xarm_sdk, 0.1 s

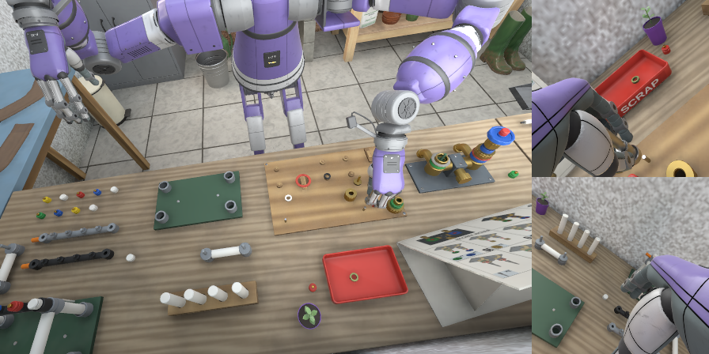R 295 -438 317, 0 0 -100, 100 0 0, 96, tips 15 -12 123, 21 106 124, 4 106 125, -13 107 122. L 531 172 75, 2 0 -100, -98 18 -2, 9, tips 15 -34 124, 24 -58 125, 6 -57 126, -10 -43 56. Base. Camera 791 -78 663, -53 -1 -85, 14 99 -9
right.set_servo_cartesian([295.4, -437.6, 316.8, -179.9, -0.2, 90.0])
right.set_gripper_position(850)
right.move_thumb(14.9, -12.0, 123.1)
right.move_index(21.1, 105.6, 124.2)
right.move_middle(3.9, 106.3, 125.3)
right.move_ring(-12.6, 106.7, 121.6)
left.set_servo_cartesian([530.7, 172.1, 74.8, -178.9, 0.1, -100.5])
left.set_gripper_position(77)
left.move_thumb(15.4, -33.6, 123.9)
left.move_index(23.8, -58.2, 124.7)
left.move_middle(5.9, -56.6, 125.5)
left.move_ring(-10.1, -43.4, 56.5)
base.move(0.0, 0.0, 0.0)

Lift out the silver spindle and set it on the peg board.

right.set_servo_cartesian([295.1, -437.3, 316.7, -179.9, -0.2, 90.0])
left.set_servo_cartesian([531.8, 168.2, 64.8, -178.7, 0.0, -100.4])
left.set_gripper_position(0)
left.move_thumb(15.6, -39.7, 122.3)
left.move_index(23.4, -56.3, 124.1)
left.move_middle(5.7, -51.7, 123.4)
left.move_ring(-10.0, -42.6, 57.1)
base.move(0.0, 0.2, 0.0)
